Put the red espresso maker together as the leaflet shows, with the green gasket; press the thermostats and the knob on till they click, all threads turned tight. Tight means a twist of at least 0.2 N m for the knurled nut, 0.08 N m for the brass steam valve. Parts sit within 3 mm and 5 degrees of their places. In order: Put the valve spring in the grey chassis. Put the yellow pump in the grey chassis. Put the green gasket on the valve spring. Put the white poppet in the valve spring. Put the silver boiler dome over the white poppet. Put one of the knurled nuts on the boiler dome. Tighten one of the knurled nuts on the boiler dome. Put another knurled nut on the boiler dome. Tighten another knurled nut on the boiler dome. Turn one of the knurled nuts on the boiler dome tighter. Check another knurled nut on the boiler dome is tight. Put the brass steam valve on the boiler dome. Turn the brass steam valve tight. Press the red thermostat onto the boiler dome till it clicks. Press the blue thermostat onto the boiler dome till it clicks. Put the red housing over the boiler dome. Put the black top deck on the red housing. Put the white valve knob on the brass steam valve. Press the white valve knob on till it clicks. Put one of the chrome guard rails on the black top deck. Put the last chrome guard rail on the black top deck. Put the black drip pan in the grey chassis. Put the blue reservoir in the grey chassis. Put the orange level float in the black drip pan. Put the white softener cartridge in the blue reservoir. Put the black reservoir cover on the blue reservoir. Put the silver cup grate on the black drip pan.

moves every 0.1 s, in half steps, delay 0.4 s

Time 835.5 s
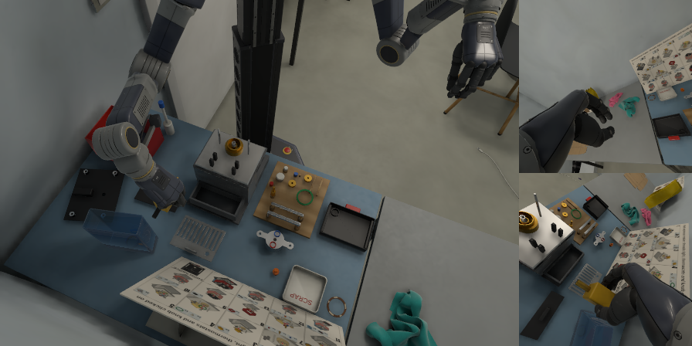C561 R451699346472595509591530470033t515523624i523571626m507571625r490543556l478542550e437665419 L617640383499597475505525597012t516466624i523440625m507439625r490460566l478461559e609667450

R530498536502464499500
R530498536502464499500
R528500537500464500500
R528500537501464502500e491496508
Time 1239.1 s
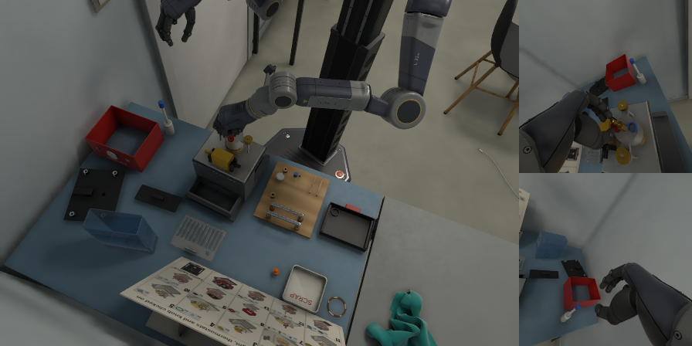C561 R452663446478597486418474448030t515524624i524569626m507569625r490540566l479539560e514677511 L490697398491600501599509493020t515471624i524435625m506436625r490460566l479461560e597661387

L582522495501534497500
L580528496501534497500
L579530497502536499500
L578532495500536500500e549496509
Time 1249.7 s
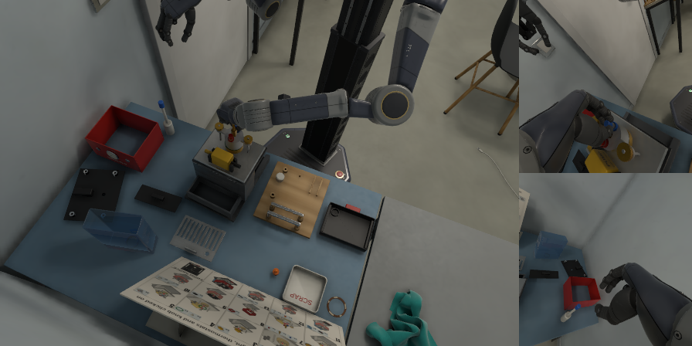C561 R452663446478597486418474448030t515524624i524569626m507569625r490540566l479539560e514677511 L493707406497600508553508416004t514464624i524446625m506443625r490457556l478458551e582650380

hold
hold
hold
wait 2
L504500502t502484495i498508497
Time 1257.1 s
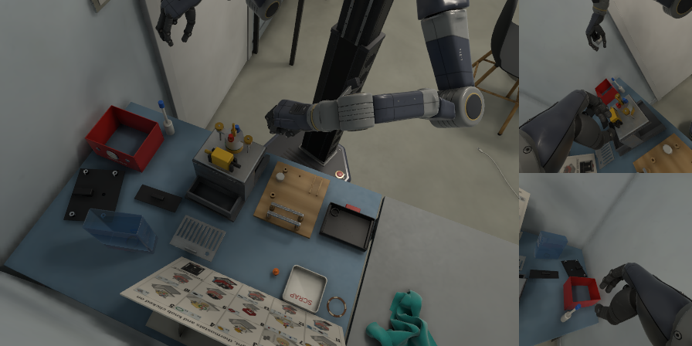C561 R452663446479597486418474448030t515524624i524569626m507569625r490540566l479539560e514677511 L530672374482598509589520459020t515470624i523436625m506436626r490460566l479461559e628652382

L558476453502478503500e530496520
L541482467501484502500e520498511
L521490484500492500500e509498504
L505496497e503498501
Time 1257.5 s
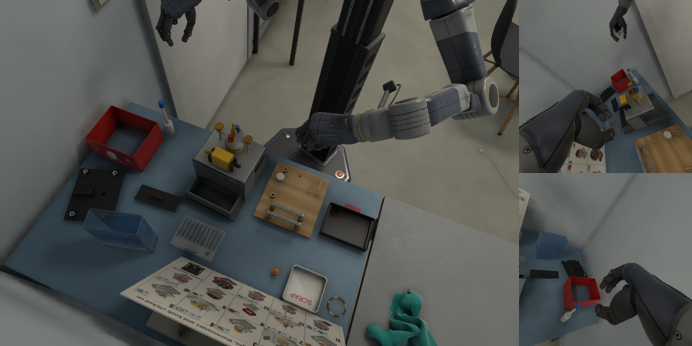C561 R452663446478597486418474448030t515524624i524569626m507569625r490540566l479539560e514677511 L544666361476597505594524477020t515470624i523436625m506436626r490460566l479461559e640652390

hold
hold
hold
hold
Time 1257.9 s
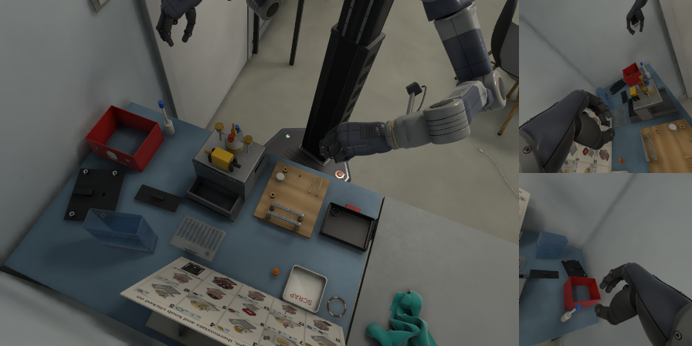C561 R452663446478597486418474448030t515524624i524569626m507569625r490540566l479539560e514677511 L552663354474596504596526487020t515470624i523436625m506436626r490460566l479461559e642652392

hold
L499498503
hold
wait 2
B502497501
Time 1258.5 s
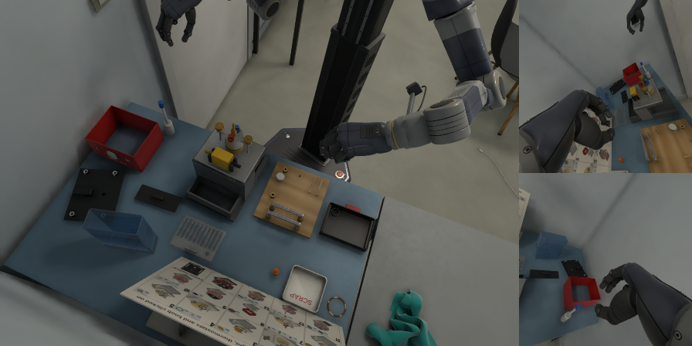C561 R452663446478597486418474448030t515524624i524569626m507569625r490540566l479539560e514677511 L551663355474597504596526487020t515470624i523436625m506436626r490460566l479461559e642652391

B508490506
B516479512
B524469518
B530461522
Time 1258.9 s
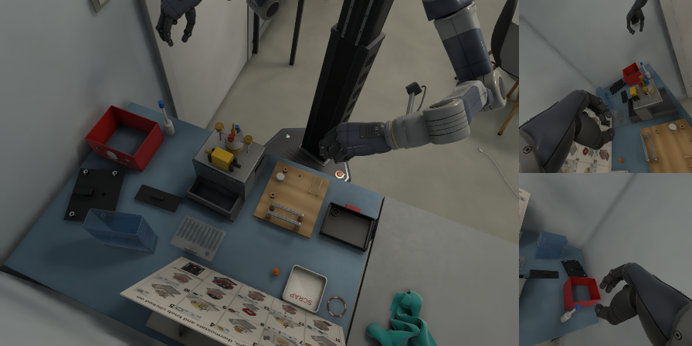C561 R452663446478597486419474448030t515524624i524569626m507569625r490540566l479539560e513677511 L551663354474597504596526487020t515470624i523436625m506436626r490460566l479461559e642652391

L486500503 B534455525
B536453527
B536454527
B534457525
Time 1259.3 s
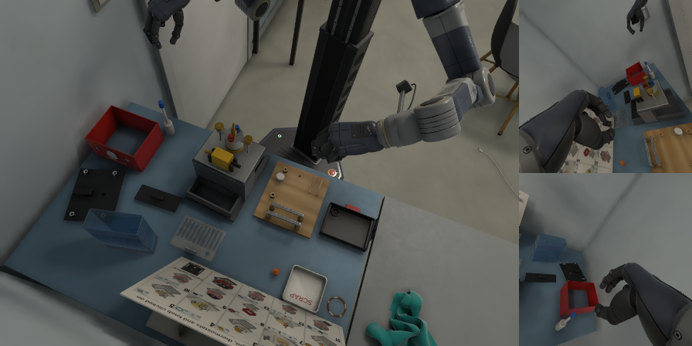C561 R438663441479597485421474444030t515524624i524569626m507569625r490540566l479539560e496677509 L542663355474596503596526492020t515470624i523436625m506436626r490460566l479461559e630652396

B529462522
B522470518
B515480512
B507491505
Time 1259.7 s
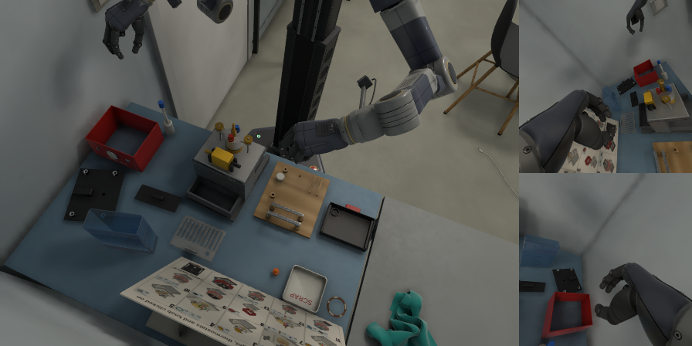C561 R413663430481597483427475437030t515524624i524569626m507569625r490540566l479539560e468677504 L524663354474597500597526501020t515470624i523436625m506436626r490460566l479461559e611652402

hold
hold
hold
hold
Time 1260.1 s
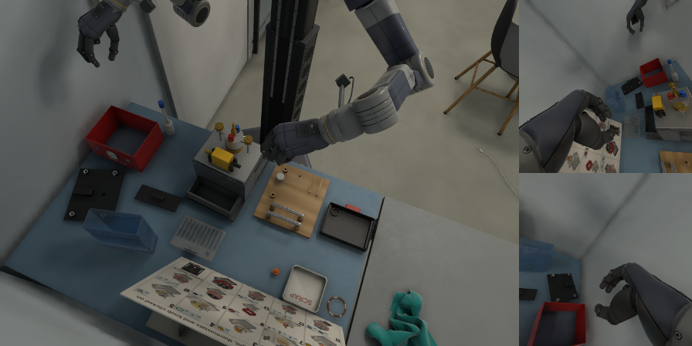C561 R405664426482597483428475435030t515524624i524569626m507569625r490540566l479539560e456677501 L518663353475597499597525503020t515470624i523436625m506436626r490460566l479461559e603652405

hold
hold
hold
hold
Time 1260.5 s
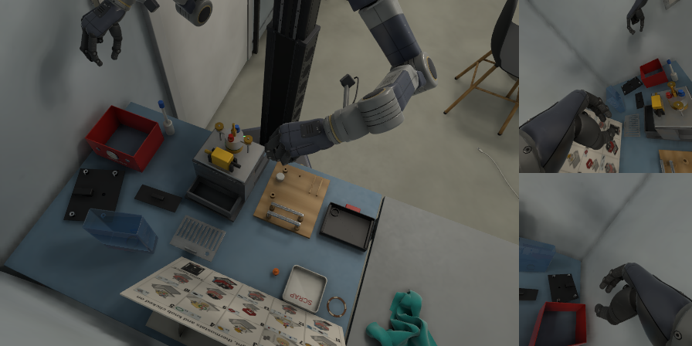C561 R407663426481597483429474435030t515524624i524569626m507569625r490540566l479539560e456677501 L521663353474596499596526503020t515470624i523436625m506436626r490460566l479461559e603652405

hold
hold
R499508503e497508499 L499506503e499508498
R498522501e497522499 L497522502e499522498
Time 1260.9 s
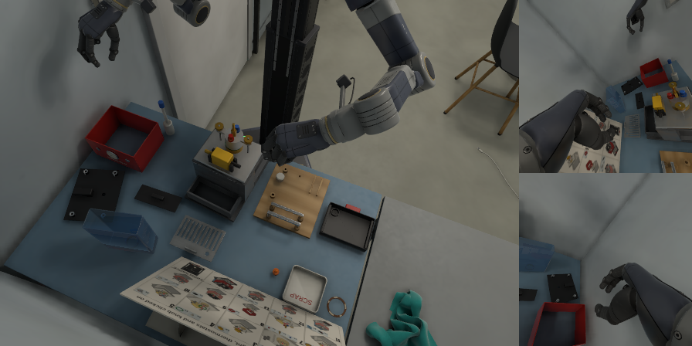C561 R406663426481597483429474435030t515524624i524569626m507569625r490540566l479539560e456677501 L520663353474597499597526503020t515470624i523436625m506436626r490460566l479461559e603652405

R498534501e497534499 L498532501e499532498
R499534503e496534500 L499532503e501534497
R500522504e496524500 L502522503e501524497
hold
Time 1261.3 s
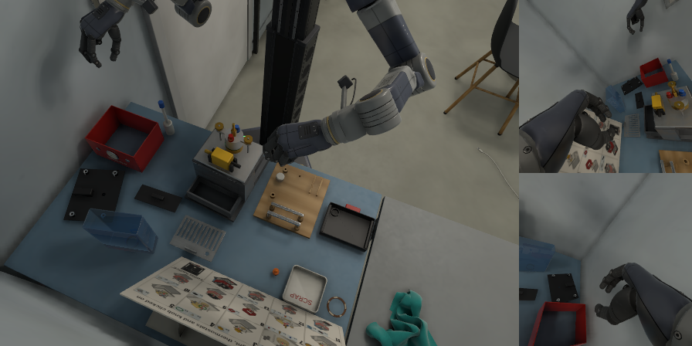C561 R406667426481597483429474435030t515524624i524569626m507569625r490540566l479539560e456679501 L520667353474597499597526503020t515470624i523436625m506436626r490460566l479461559e603654405

hold
hold
hold
hold
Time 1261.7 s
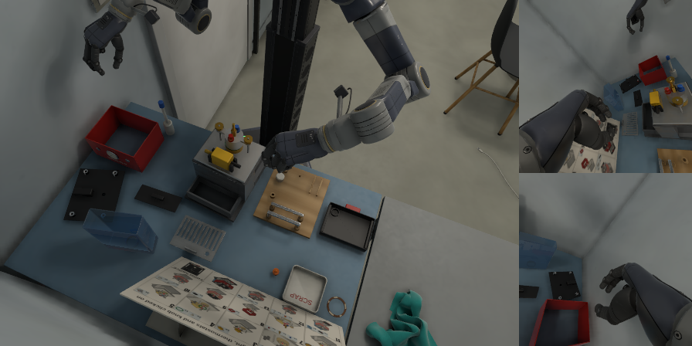C561 R406671426481597483429474435030t515524624i524569626m507569625r490540566l479539560e456685501 L520671353474597500597526503020t515470624i523436625m506436626r490460566l479461559e603659405

R501500502
Re484496512
Re471492521
Re464490525
Re459486528
Re453482531 L499498503
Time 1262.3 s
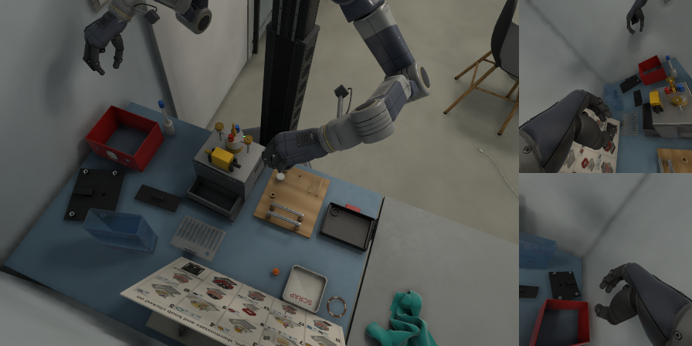C561 R406671426481597483429474435030t515524624i524569626m507569625r490540566l479539560e455684502 L520671353474597500597526503020t515470624i523436625m506436626r490460566l479461559e603659405

Re448476534
Re443470537
Re438464537
Re436458537
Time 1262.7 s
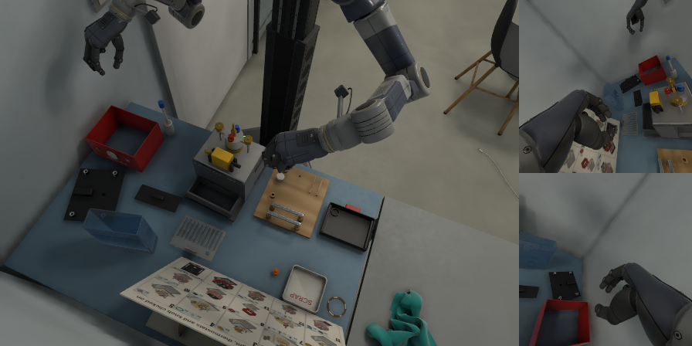C561 R406671426481597483429474435030t515524624i524569626m507569625r490540566l479539560e446682508 L520670353474597499597526503020t515470624i523436625m506436626r490460566l479461559e603659405

Re438454533
Re459466521
hold
hold
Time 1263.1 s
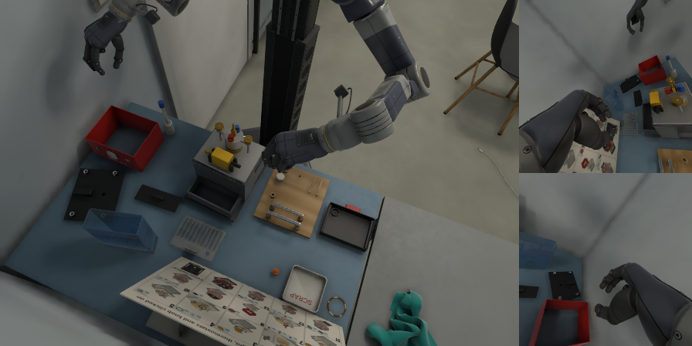C561 R406671426481597483429474435030t515524624i524569626m507569625r490540566l479539560e433674517 L520670353474597499597526503020t515470624i523436625m506436626r490460566l479461559e603659405

R503514498498510501500t500502500i500498500m500498500
R506532494499520503500t500507499i499496499m499496499l500500499
R509548492499528503500t500502500i500498500m500498500l500501500
R509556492499532503500e534526474
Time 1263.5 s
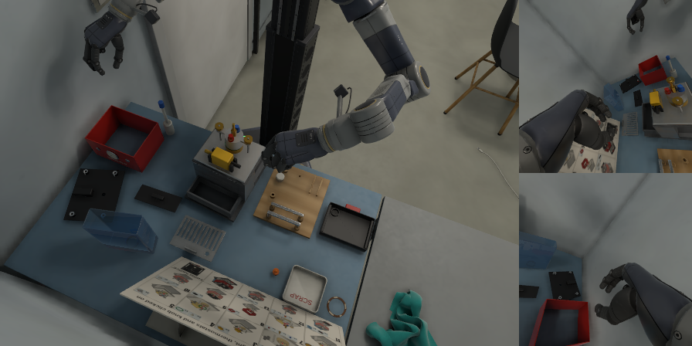C561 R406671426481597483429474435030t515524624i524569626m507569625r490540566l479539560e428670519 L520670353474597499597526503020t515470624i523436625m506436626r490460566l479461559e603659405

R511558491498534504500e533524472
R511558491498534504500e532524468
R510558490499534503500l500499500
R510558490499534503500
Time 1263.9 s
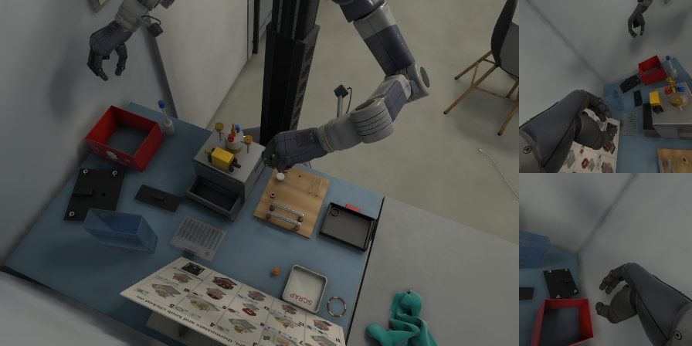C561 R408680424477596486417473451024t515528624i524566625m506566625r490540566l479539560e435675515 L520670353474597499597526503020t515470624i523436625m506436626r490460566l479461559e603659405

R510560490499534503500
R511560491499534503500
R509558492499534503500
R508558491500534504500
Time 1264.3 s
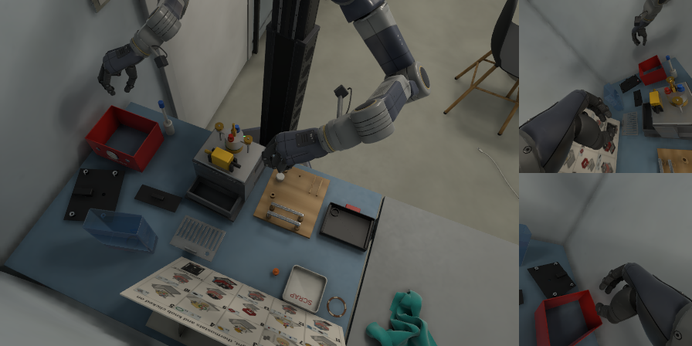C561 R409692422472596491409471471025t515527624i524567626m507566625r490540566l479539560e443680507 L520670353474597499597526503020t515470624i523436625m506436626r490460566l479461559e603659405

R507558489500534504500
R507558489499534503500
R510558490499532503500
R510558490499532503500
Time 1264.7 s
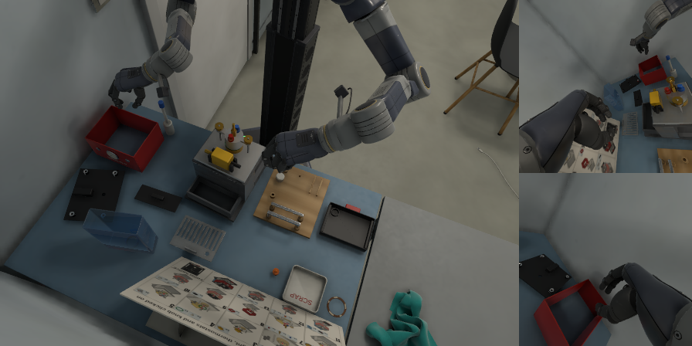C561 R412707420468595500405468500025t515527624i524567626m507566625r490540566l478539560e446682497 L520670353474597499597526503020t515470624i523436625m506436626r490460566l479461559e603659405

R508558491499534503500
R507554492501532502500
R502540496500520500500
R501526502
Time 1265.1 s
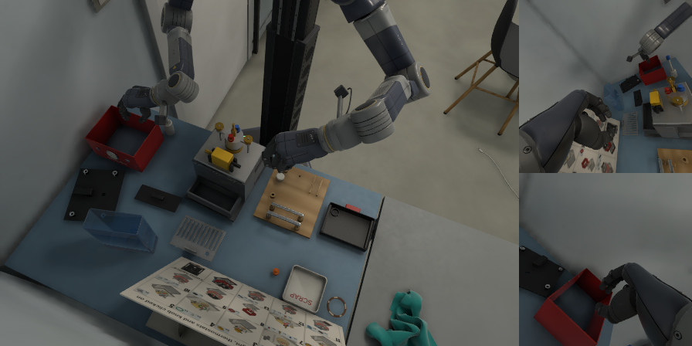C561 R413719418466594508409465521025t515527624i524567626m507566625r490540566l478539560e444680484 L520670353474597499597526503020t515470624i523436625m506436626r490460566l479461559e603659405

R500514504
hold
hold
hold
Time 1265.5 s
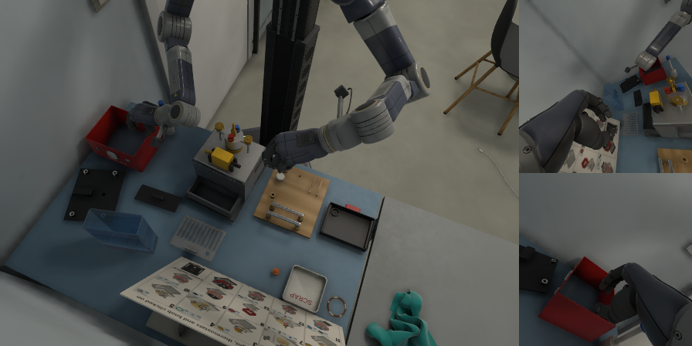C561 R414730416467593515415464538025t515527624i524567626m507566625r490540566l478539560e445678475 L520671353474597500597526503020t515470624i523436625m506436626r490460566l479461559e603659405

hold
R503510494500498500500
R509522488500496500500e499490478
R509534488
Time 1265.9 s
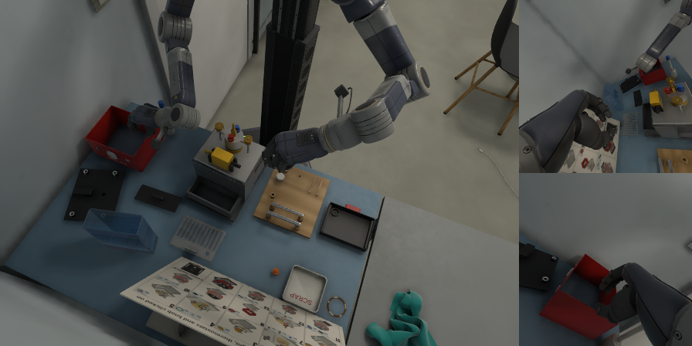C561 R414731416467593514415464538025t515527624i524567626m507566625r490540566l478539560e445678475 L520670353474597499597526503020t515470624i523436625m506436626r490460566l479461559e603659405

R505540493
R502538499
R501526502
R499512503
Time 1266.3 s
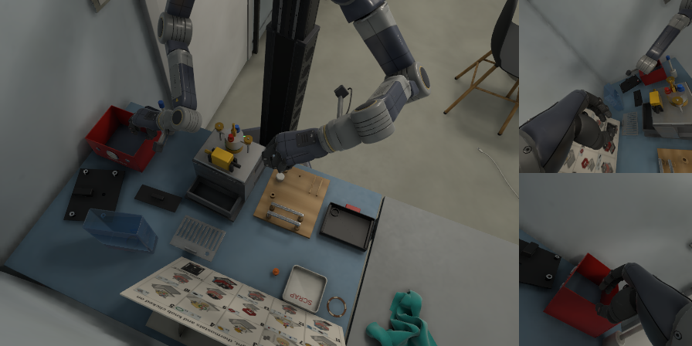C561 R416734414467593514414464536025t515527624i524567626m507566625r490540566l478539560e445676471 L520670353474597499597526503020t515470624i523436625m506436626r490460566l479461559e603659405

hold
hold
hold
hold
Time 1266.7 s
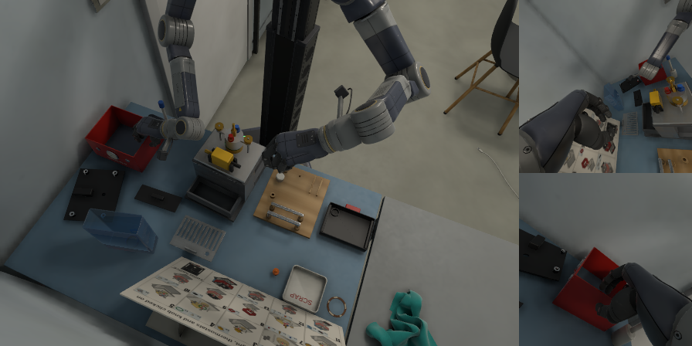C561 R416742413467593514414464536025t515527624i524567626m507566625r490540566l478539560e447676469 L520671353474597500597526503020t515470624i523436625m506436626r490460566l479461559e603659405

Rt500505500i500494500m500495500
hold
Rt500505500i500494500m500494500
Rt500505500i500494500m500494500
Rt500504500i500494500m500494500
Rt500504500i500494500m500494500
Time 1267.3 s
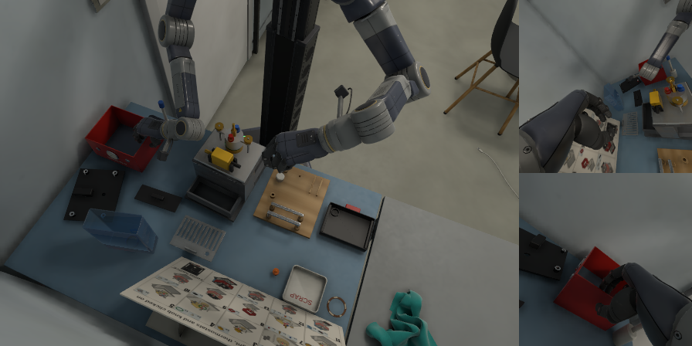C561 R416742413467593514414464536020t515529624i524564626m507564626r490540566l478539560e447676469 L520670353474597500597526503020t515470624i523436625m506436626r490460566l479461559e603659405

Rt500505500i500493500m500494500
Rt500505500m500494500
Rt500505500m500498499
Rt501509497i498492497m499495497
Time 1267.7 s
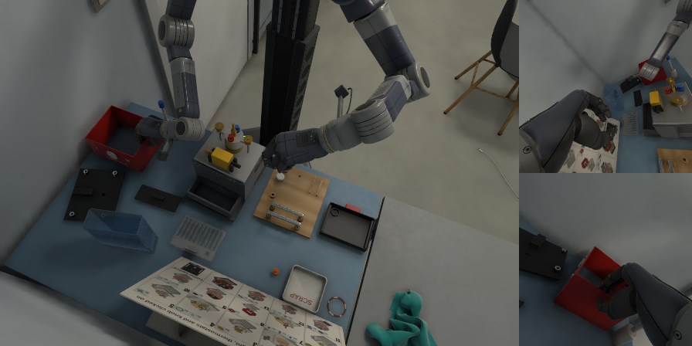C561 R416742413467593514414464536007t515535624i524556626m507557626r490540566l478539560e447676469 L520670353474597499597526503020t515470624i523436625m506436626r490460566l479461559e603659405

Rt503527487i495484492m498488492r500500498l501501498
Rt506541475i493476488m498480487r500500497
Rt507544471i493476487m498479486l501500497
Rt507542472m499478486r500500497l501500497
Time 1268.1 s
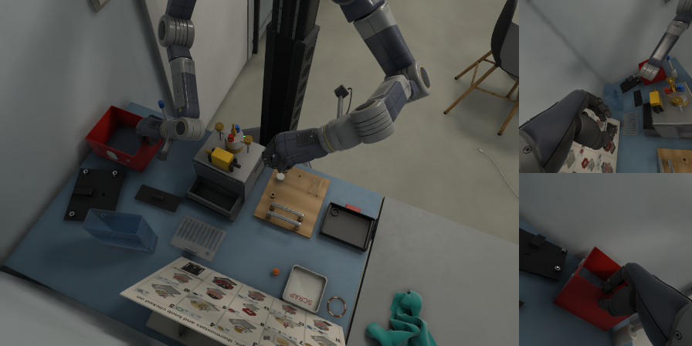C561 R416742413467593514414464536001t515537625i525554627m507553626r490540566l478539560e447676469 L520670353474597499597526503020t515470624i523436625m506436626r490460566l479461559e603659405

Rt507541473i493475487r500500497
Rl500500498
Rr500500497l500500498
hold
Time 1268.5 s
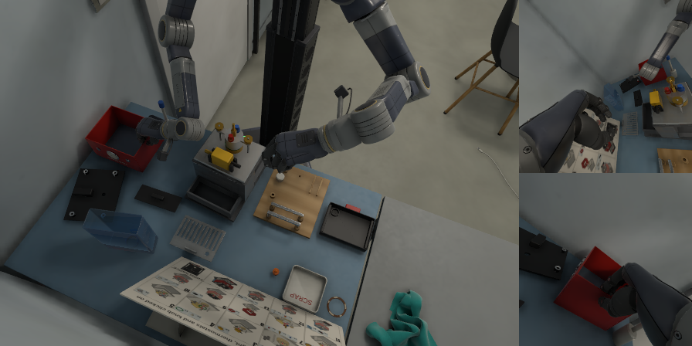C561 R416742413467593514414464536000t515540623i524552626m506552625r490540563l479539557e447676469 L520671353474597500597526503020t515470624i523436625m506436626r490460566l479461559e603659405

Rr500501497l500501498e510506501
Re519510505
Re521508504
R501498502500498500500t507542473i493477487r499501498l500501498
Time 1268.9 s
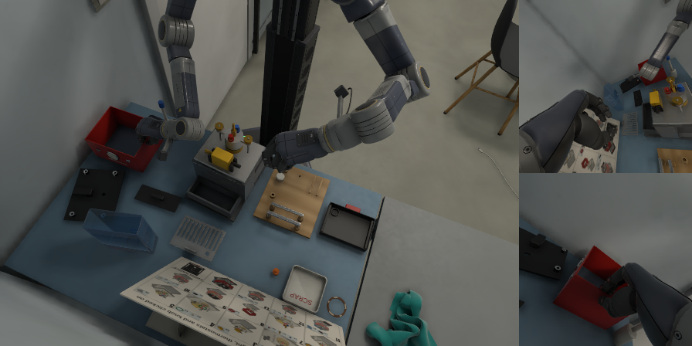C561 R416742413467593514414464536000t515540623i524551626m506552625r490540559l479539554e447676469 L520670353474597499597526503020t515470624i523436625m506436626r490460566l479461559e603659405

hold
hold
R500490504r500502499l500501499
R500478504
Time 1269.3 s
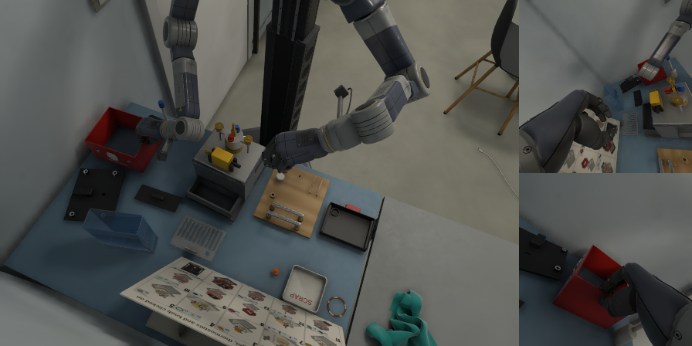C561 R416742413467594514414465536000t515540623i524551626m506552625r490541557l479541552e450678470 L520670353474597499597526503020t515470624i523436625m506436626r490460566l479461559e603659405

R499462503501496502500
R499448503501492502500
R501430502500488500500
R503420501501482502500
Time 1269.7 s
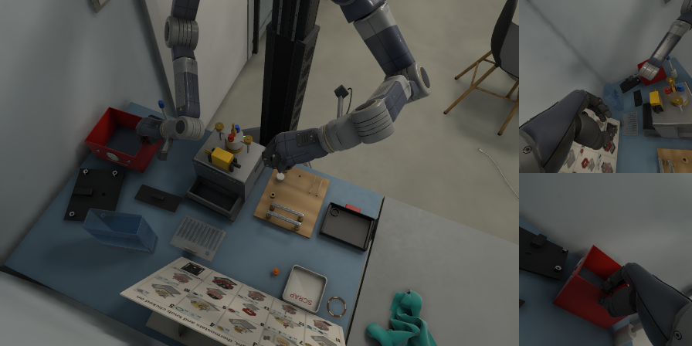C561 R416740413468594513413465535000t515540623i524551626m506552625r490543556l478542551e450678471 L520671353474597500597526503020t515470624i523436625m506436626r490460566l479461559e603659405

R504412500501478502500
R505408497501474502500
R508406493499468503500
R508406491499464503500
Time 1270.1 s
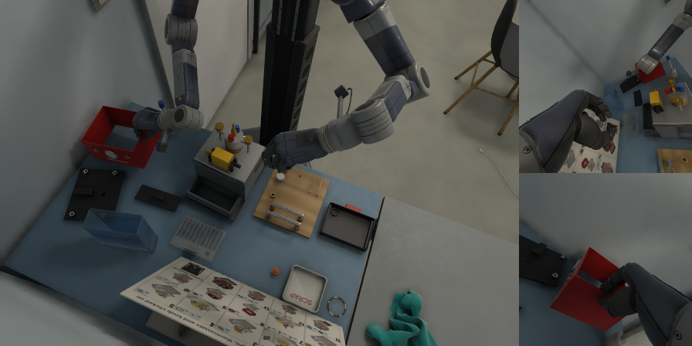C561 R416725413467594510410465527000t515540623i524551626m506552626r490543555l478542551e449680478 L520670353474597500597526503020t515470624i523436625m506436626r490460566l479461559e603659405

R510404490501464502500
R512404489501464502500
R513406486499462503500
R513408483499462503500
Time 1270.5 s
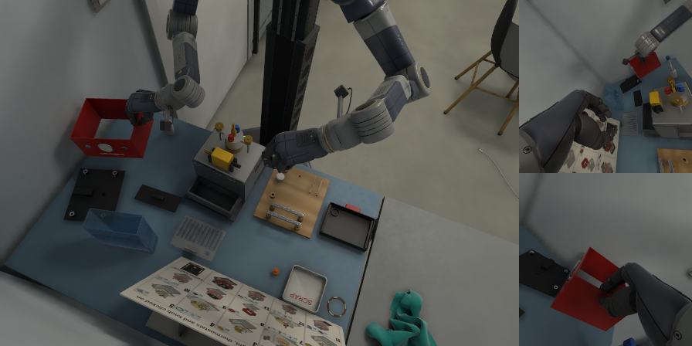C561 R418705410465594502406465505000t514540623i524551625m506552626r490543555l478542551e449682485 L520670353474597500597526503020t515470624i523436625m506436626r490460566l479461559e603659405

R514422485499464503500m497477484
R516438484499464503500e477492497
R518452483500462500500e479492500
R519462485500462500500e487496505
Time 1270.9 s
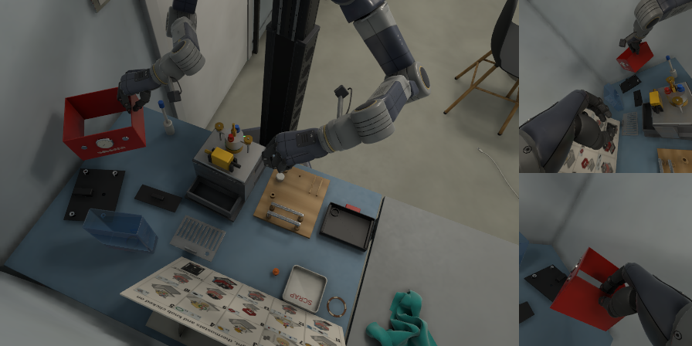C561 R421684406466594492409465478000t514540623i524551625m506552626r490543555l478542551e446681485 L520670353474597500597526503020t515470624i523436625m506436626r490460566l479461559e603659405

R522470485498464501500e494500510
R522476485498464501500e495502512
R524482489498462501500e497502515
R525484491498462501500
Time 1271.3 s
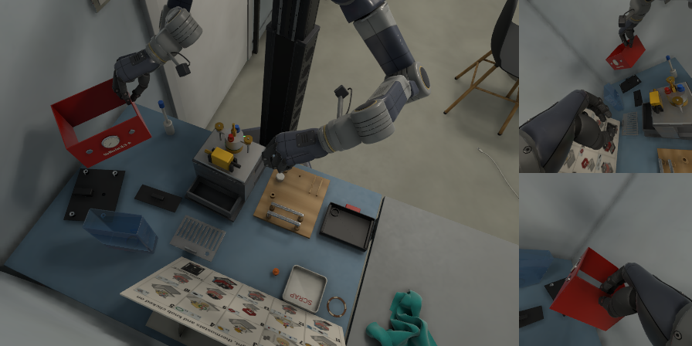C561 R425673402470594483419465452000t514540623i524551625m507552626r490543555l478542551e442680485 L520670353474597500597526503020t515470624i523436625m506436626r490460566l479461559e603659405

R526488492498464501500
R528490496498464501500
R530492499497462499500
R531492501497462499500
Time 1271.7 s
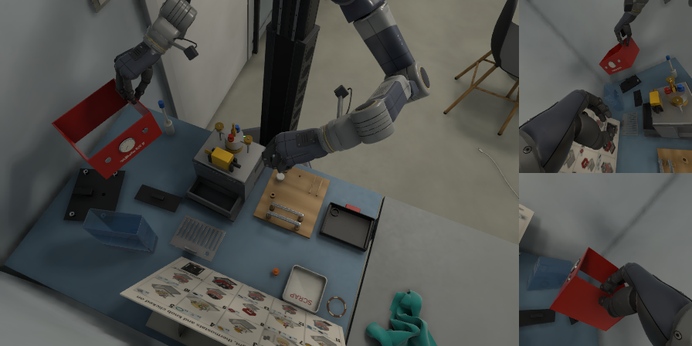C561 R430669399475594476434465434000t514540623i524551625m507552626r490543555l478542551e442680487 L520671353474597500597526503020t515470624i523436625m506436626r490460566l479461559e603659405

R532494505498464501500
R533496506498464501500
R533496509499462498500e500500521
R535496512499462498500e497500520
